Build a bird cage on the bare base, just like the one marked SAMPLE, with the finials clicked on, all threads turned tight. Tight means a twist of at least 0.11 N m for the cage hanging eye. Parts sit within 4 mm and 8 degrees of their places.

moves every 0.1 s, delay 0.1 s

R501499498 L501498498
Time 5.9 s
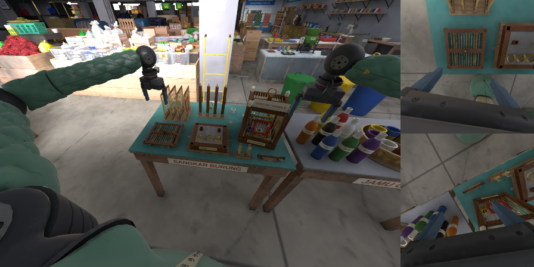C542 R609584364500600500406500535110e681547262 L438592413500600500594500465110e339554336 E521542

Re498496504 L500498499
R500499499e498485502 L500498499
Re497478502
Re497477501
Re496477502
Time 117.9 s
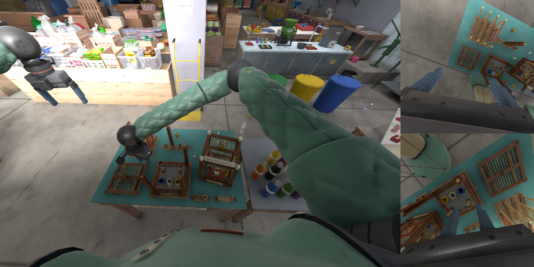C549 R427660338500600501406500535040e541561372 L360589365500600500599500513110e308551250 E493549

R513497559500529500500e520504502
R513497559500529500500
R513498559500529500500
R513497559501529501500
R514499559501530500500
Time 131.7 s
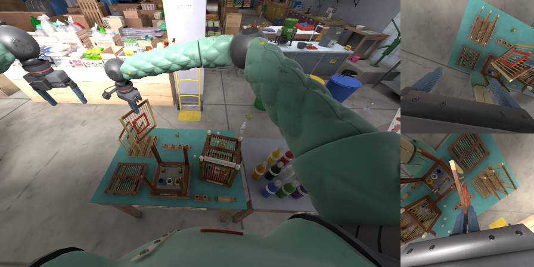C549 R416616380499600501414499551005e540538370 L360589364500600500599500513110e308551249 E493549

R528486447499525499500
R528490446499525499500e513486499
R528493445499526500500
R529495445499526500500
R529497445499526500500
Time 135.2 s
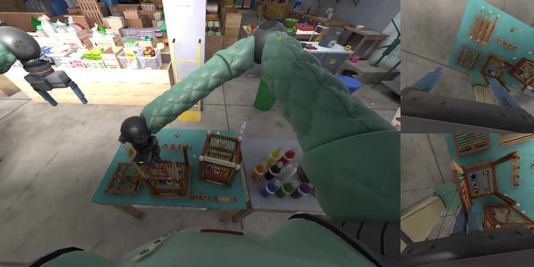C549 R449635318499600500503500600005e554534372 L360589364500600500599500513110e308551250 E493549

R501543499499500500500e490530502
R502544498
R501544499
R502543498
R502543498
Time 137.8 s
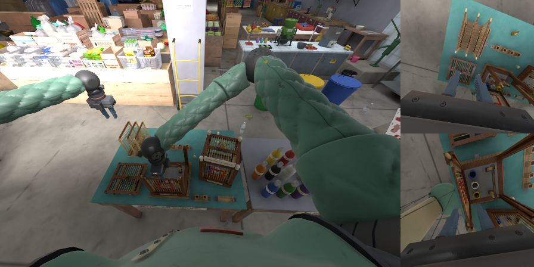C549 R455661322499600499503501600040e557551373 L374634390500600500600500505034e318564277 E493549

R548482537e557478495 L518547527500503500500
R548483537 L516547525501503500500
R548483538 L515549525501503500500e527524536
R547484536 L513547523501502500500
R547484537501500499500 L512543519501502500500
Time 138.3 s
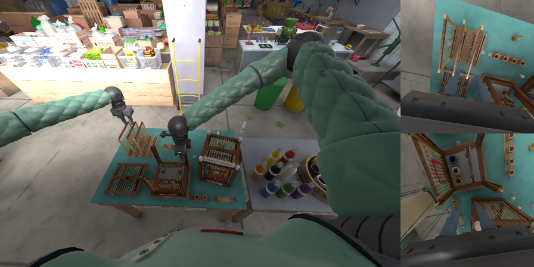C549 R476653340498600499503501600040e588539369 L381658403500600499600500499034e327576293 E493549

R548485537e547486483 L509540513
R549485538 L505535507
R549485538 L502530501
R549486538 L501525499
R548486538e536496479 L501518499
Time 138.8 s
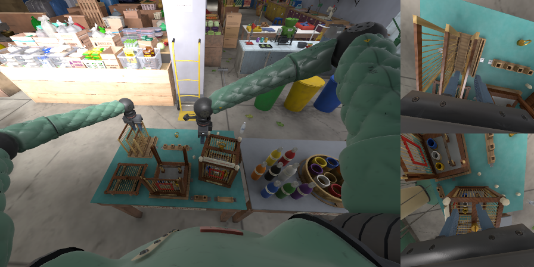C549 R501646361499600500503500600040e618533358 L385682411500600499600500497034e335587301 E493549

R548487537e532496480 L501510499e509508509
R548487538e528498481
R549487539
R549488538
R549490537
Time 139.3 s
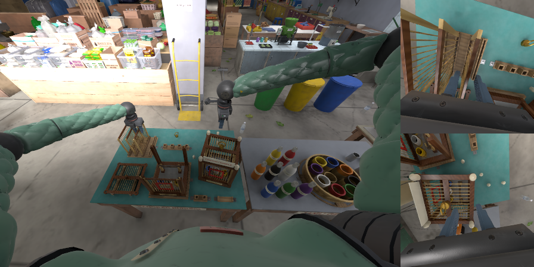C549 R529638385499600500503500600040e638529345 L385688412500600500600500497034e336588302 E493549

R544493535e512505491
R534498527e504503497
R522502517501500499500
R511502508
hold
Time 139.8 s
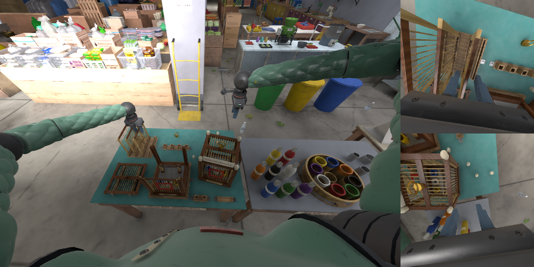C549 R548636401499600499503501600040e647531337 L384688412500600500600500497034e335588302 E493549

hold
hold
hold
hold
L501497499
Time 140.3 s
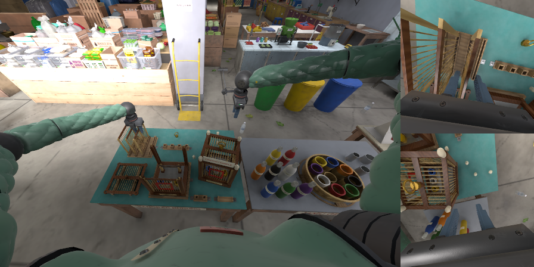C549 R550636403500600500503500600040e648531337 L384688412500600500600500497034e336588302 E493549

R499499498 L501497498
hold
hold
hold
L501498499500500500466
hold
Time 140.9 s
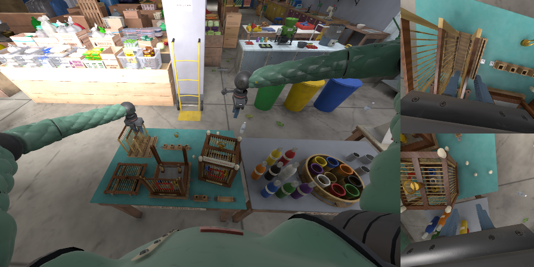C549 R550636402500600500503500600040e648531337 L385688411500600500600500497034e336588302 E493549

hold
hold
hold
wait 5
L500493499
L500483499
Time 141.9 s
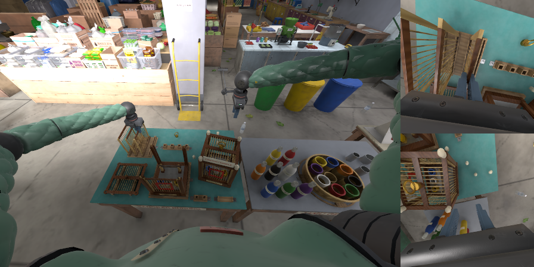C549 R550636402500600500503500600040e648531337 L385688411500600500600500497005e336588302 E493549

L501468498500501500500
L503452497500502500500
L507441495500505500500e495478501
L513439490500509500500e496476503
L520443485500514500500e497479503
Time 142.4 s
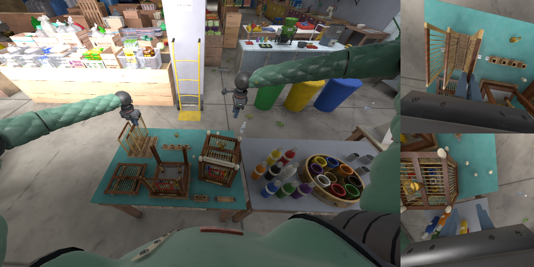C549 R550636402500600500503500600040e648531337 L387666410500600501600500492005e332580299 E493549

L526445481499518500500e499482504
L531449478499522500500e500484504
L534453476500524500500e502485506
L537456473499526500500e503487507
L540458471499527500500e506487511
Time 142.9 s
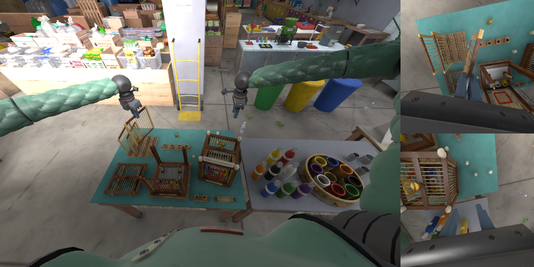C549 R550636402500600500503500600040e648531337 L401641400499600501591501459005e327568297 E493549

L543460470500529500500e507487512
L543464470499530500500
L545464468499532499500
L545468468499531499500
L545473467500532500500
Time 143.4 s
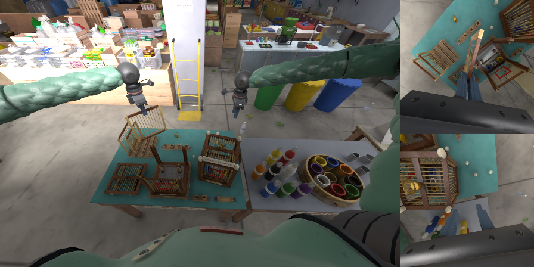C549 R550636402500600500503500600040e647531337 L423620385500600500556501417005e328561300 E493549

R500498499 L545480467500532500500e516493521
L542491470500530500500e518496522
L535507475499524500500
L525520481499517500500
L512523490500509499500
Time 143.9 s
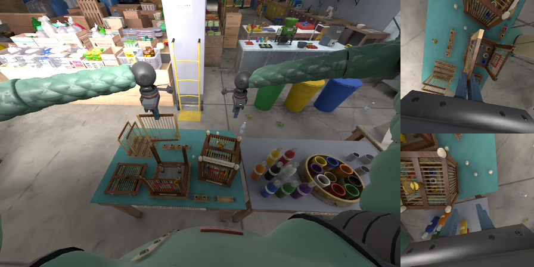C549 R550636403500600500503500600040e647531337 L446615369499600500502500400005e334558309 E493549

L503518496500504499500
L499508497
L499501498
hold
hold
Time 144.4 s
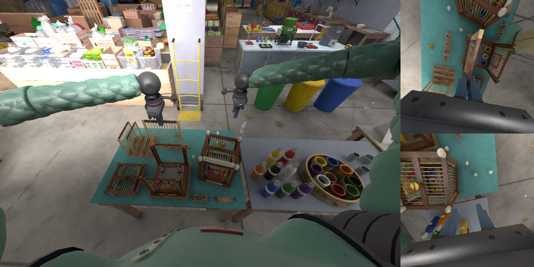C549 R550636402500600500503500600040e647531337 L449622367500600500496500400005e336562310 E493549

L500499498
L499502498500499501500
L498504497
L498504497
L499504498
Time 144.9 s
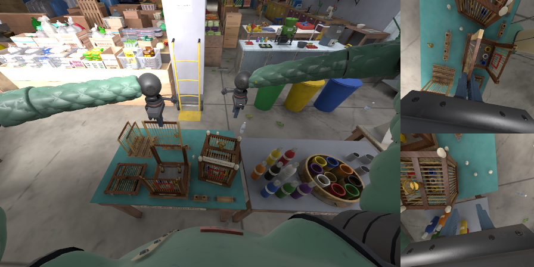C549 R550636403500600500503500600040e647531337 L448623367499600500497500400005e336563310 E493549

L499504499
L499504498
L500505498
L500505498
L499504499
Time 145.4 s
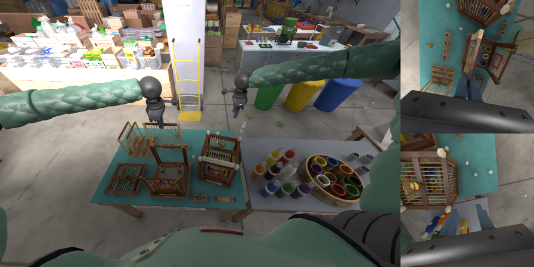C549 R550636403500600500503500600040e647531337 L449626367499600500497500400005e336564310 E493549

L499501499
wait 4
L499499498
hold
hold
L499508499
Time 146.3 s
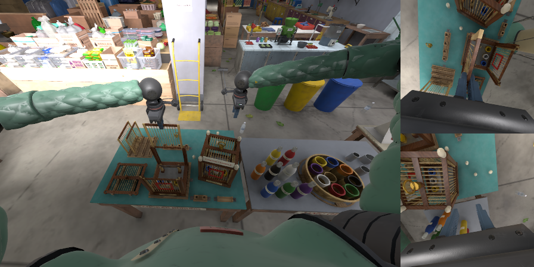C549 R550636403500600500503500600040e647531337 L448627367499600500497500400005e336565309 E493549

L499519499e504509503
L499531499e505515503
L499539499e505520502
L499544498e506523502
L499543498e507523502
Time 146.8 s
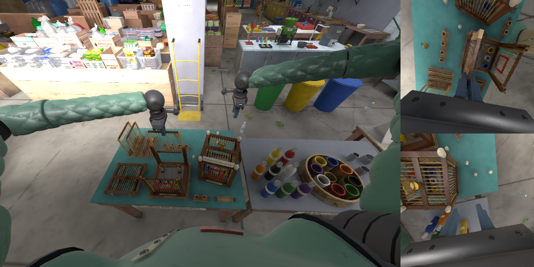C549 R550636403500600500503500600040e647531337 L448643367499600500497500400005e337571309 E493549

L500545498e507524502
L500544498e508524502
L499543498e508523502
L499541498e508521502
L499533499
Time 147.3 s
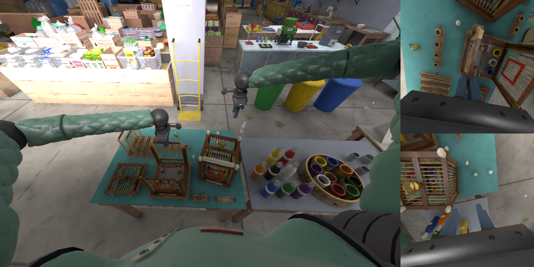C549 R550636403500600500503500600040e647531337 L448667367499600500497500400005e339582309 E493549

L499522499
L499515499
L500510499
hold
L499500498
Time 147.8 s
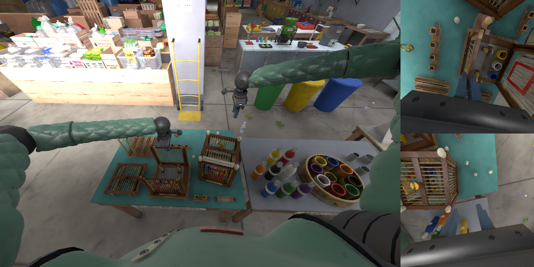C549 R550636403500600500503500600040e647531337 L448678367499600500497500400005e341588309 E493549

L499500498
hold
L500500499499501500529
hold
L499500498500500500500
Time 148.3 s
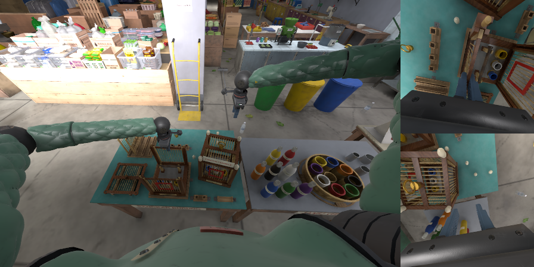C549 R550636403500600500503500600040e647531337 L448678367500600500497500400006e341589309 E493549

hold
L499498499
hold
hold
hold
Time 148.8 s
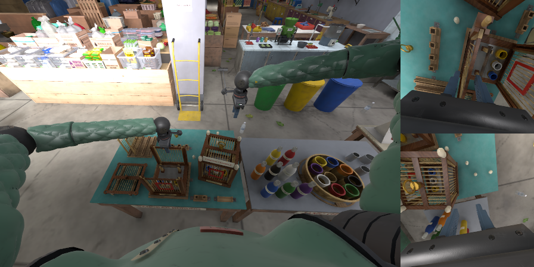C549 R550636403500600500503500600040e647531337 L448678367499600500497500400034e341589309 E493549

L499497499
L499488499
L500478499
L500468499
L498465499500499500500e498483504
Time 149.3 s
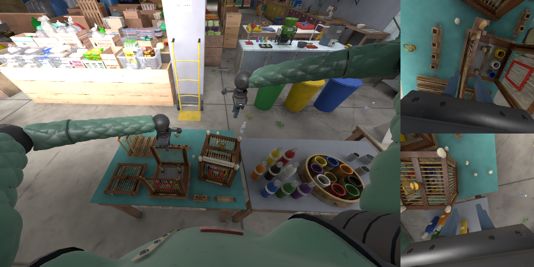C549 R550636403500600500503500600040e647531337 L448674367499600500497500400034e340587308 E493549

L488472505500494500500
L477484512500487500500
L462494520500479500500
L453499526500473500500
L447503529500470500500
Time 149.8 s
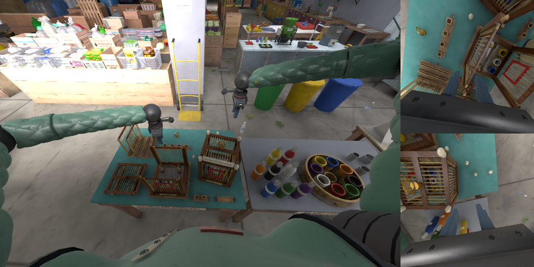C549 R550636403500600500503500600040e647531337 L439662372499600500516500401034e335580305 E493549

L447504529500470500500e491500488
L447505529500470500500e493499491
L449505529501471500500e496502494
L448506530501470500500e498504496
L449506529501470500500e501506499
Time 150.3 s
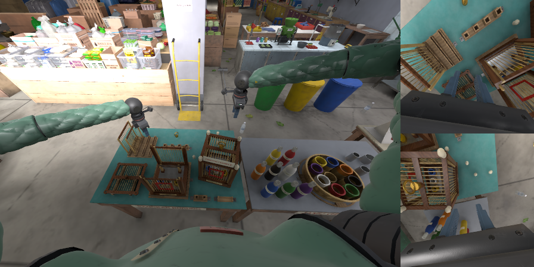C549 R550636403500600500503500600040e648531337 L407666390500600499571499429034e329579296 E493549

L448508528500470500500e503506502
L448509528500470500500e506507506
L451510528501471501500e508508509
L452512527501473501500e511510513
L463515521501479501500e512511513
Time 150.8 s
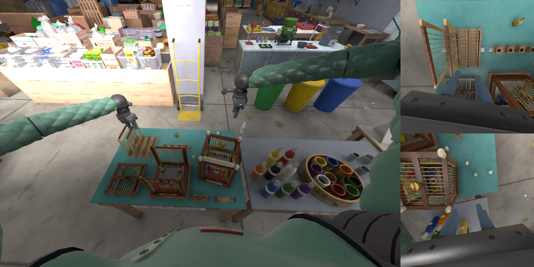C549 R550636403500600500503500600040e648531337 L382671405501600499596499473034e328581294 E493549

L476517513501486500500
L489523506500493500500
L498527501500498501500
L502526499
L501521498
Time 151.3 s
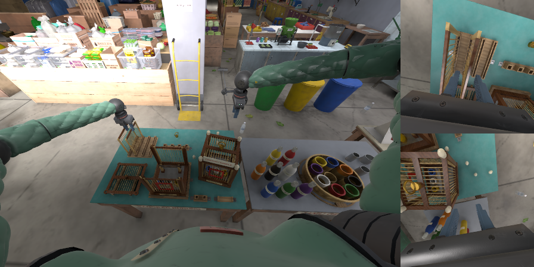C549 R550636402500600500503500600040e648531337 L370684411501600499600499497034e331587296 E493549

L501511499501500500500
hold
hold
hold
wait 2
L502498500
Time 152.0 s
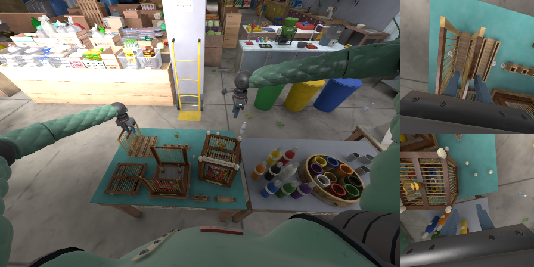C549 R550636402500600500503500600040e648531337 L370689411501600500600499497034e333590297 E493549

hold
L501498499
hold
hold
L501498499500500500466
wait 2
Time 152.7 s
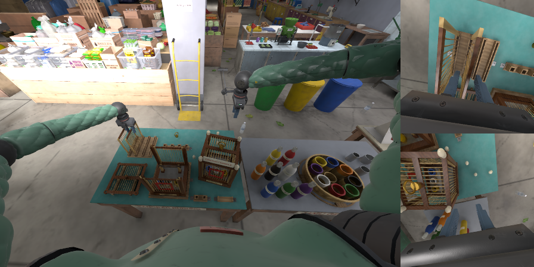C549 R550636402500600500503500600040e648531337 L370689412501600500600499497034e333590297 E493549

hold
hold
hold
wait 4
L500493498
L500482498
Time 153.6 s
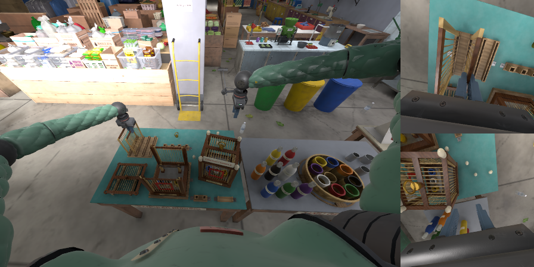C549 R550636402500600500503500600040e648531337 L370688411501600500600499497005e333590297 E493549

L502472497e500490505
L504466494e498487503
L510462486e495487498
L518459475e491486492
L524457467
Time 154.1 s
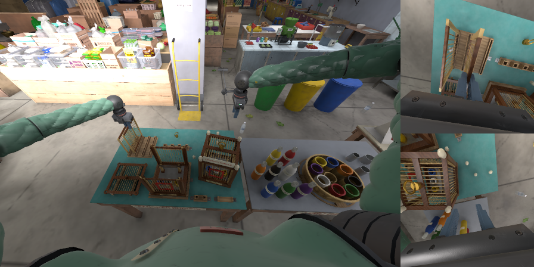C549 R550636402500600500503500600040e648531337 L374673407500600500600500497005e328583293 E493549

L528457462
L529457461
L529459461
L530459461e493486492
L531459460
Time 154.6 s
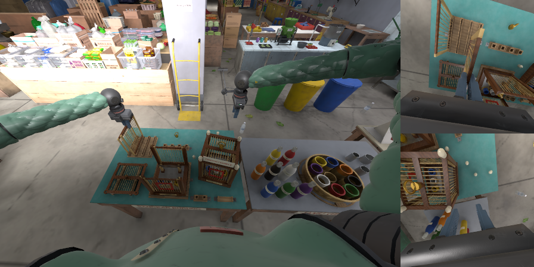C549 R550636403500600500503500600040e648531337 L388650388500600500600500497005e320575283 E493549

L530459460
L530460460499500500500
L531461458
L532463458
L532464457e500491502
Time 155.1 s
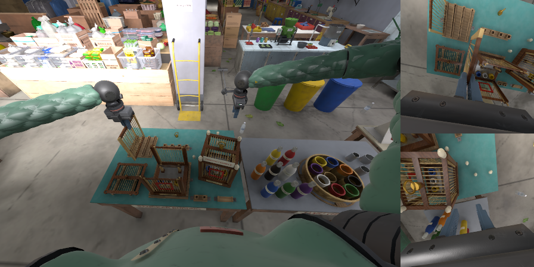C549 R550636403500600500503500600040e648531338 L405629366500600500600500497005e316567276 E493549

L532468457e502491505
L532476458e503495507
L529488462e505500509
L522501471e505505509
L512512484e504507507
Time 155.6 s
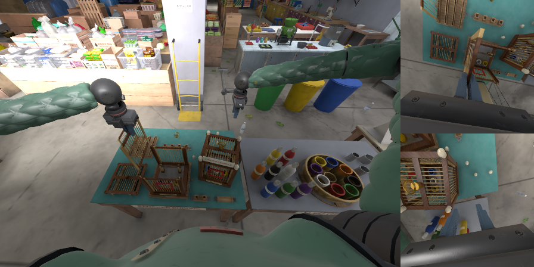C549 R550637403500600500503500600040e647531338 L421618345500600500600500497005e315564276 E493549

L505514493
L502507496
hold
hold
hold
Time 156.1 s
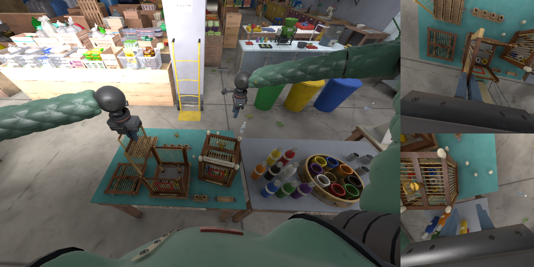C549 R550636403500600500503500600040e647531338 L423623342500600499600500497005e315565276 E493549

L500500499
L500502500
L500504500500499501500
L500504500
L500504500500500500500
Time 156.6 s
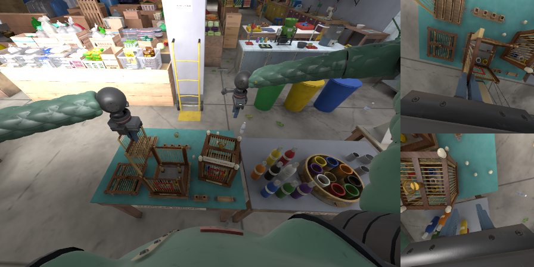C549 R550636403500600500503500600040e647531338 L423624343499600499600501497005e315566277 E493549

L501504499
L501505498
L500505498
L500504499
L500502499
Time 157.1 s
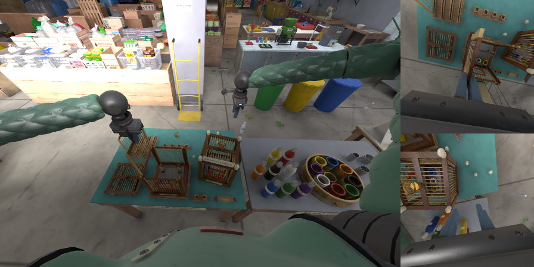C549 R550636403500600500503500600040e647531338 L423627343500600499600500497005e316567277 E493549

hold
L500499499
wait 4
L500499498
hold
hold
hold
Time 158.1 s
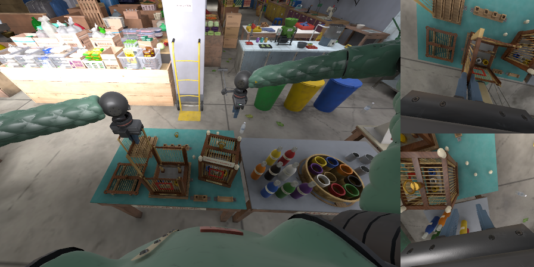C549 R550636403500600500503500600040e647531338 L423628343500600499600500497005e316568276 E493549

L500508499
L500519499
L500532499
L501540499e505515506
L501543498
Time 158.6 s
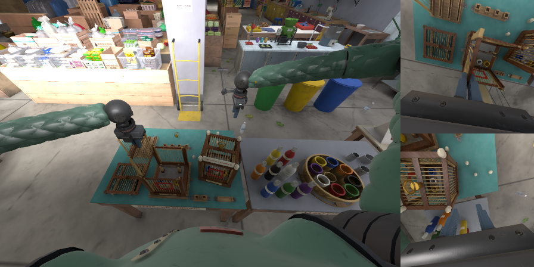C549 R550636403500600500503500600040e647531338 L422639343500600499600500497005e316571276 E493549

L500543498
L500543499
L501544498
L500542498
L500540498e507516506
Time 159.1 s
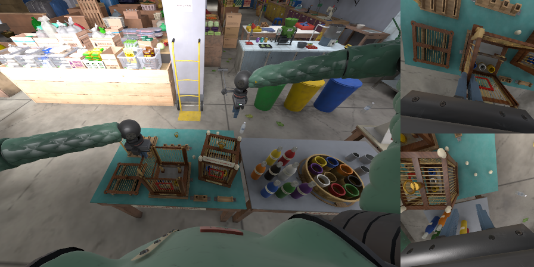C549 R550636403500600500503500600040e647531338 L423661343500600499600500497005e318581277 E493549

L500533499e506512507
L501521499
L500515499
L500510499
hold
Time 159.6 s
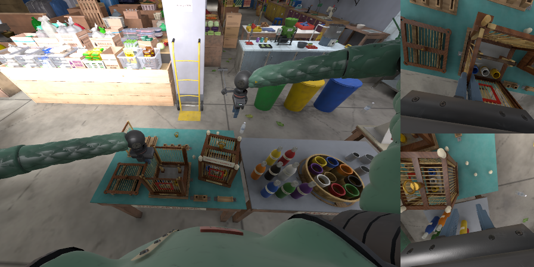C549 R550636403500600500503500600040e647531338 L422678343500600499600500497005e320587278 E493549

hold
L500500499
hold
L500499499
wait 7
L500498499500500500529
hold
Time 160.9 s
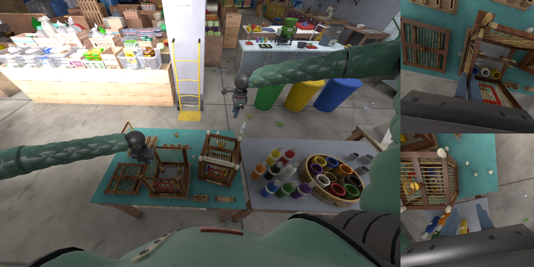C549 R550636403500600500503500600040e647531338 L422679343500600499600500497005e320588278 E493549

hold
hold
hold
hold
hold
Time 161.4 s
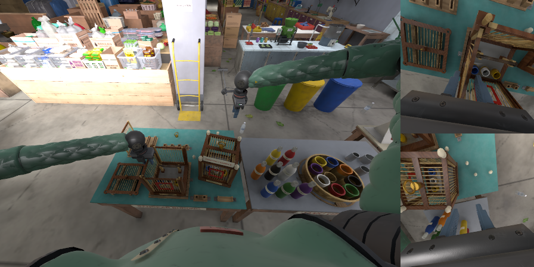C549 R550636403500600500503500600040e647531338 L422678343500600499600500497034e320588278 E493549

L501493499
L501482499
L500471499
L500464499
L494470506
